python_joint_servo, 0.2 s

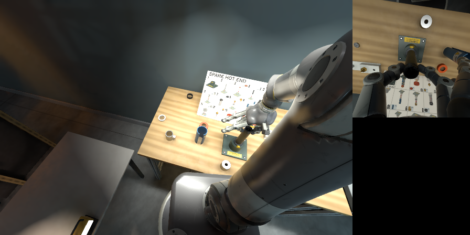R joints -18 3 -45 131 -12 55 -126, 388 -163 1000, 0 0 -100, 14 99 0, 29, tips 0 -27 175, 30 115 164, 0 25 177, -30 117 163. Torso joints 747. Base. Head 4 55. Camera 12 162 1606, 58 4 -82, 7 -100 0
arm.servo_j([-0.308, 0.050, -0.786, 2.291, -0.201, 0.954, -2.197])
arm.gripper.move(0.029)
arm.move_thumb(0.000, -0.027, 0.175)
arm.move_index(0.030, 0.115, 0.164)
arm.move_middle(0.000, 0.025, 0.177)
arm.move_ring(-0.030, 0.117, 0.163)
torso.move(0.747)
base.move(0.000, 0.000, 0.000)
head.move(0.073, 0.955)

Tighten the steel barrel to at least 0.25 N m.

arm.servo_j([-0.477, 0.060, -0.961, 2.291, -0.182, 0.955, -1.815])
arm.gripper.move(0.014)
arm.move_thumb(0.000, -0.005, 0.167)
arm.move_index(0.030, 0.107, 0.169)
arm.move_middle(0.000, -0.007, 0.164)
arm.move_ring(-0.030, 0.109, 0.169)
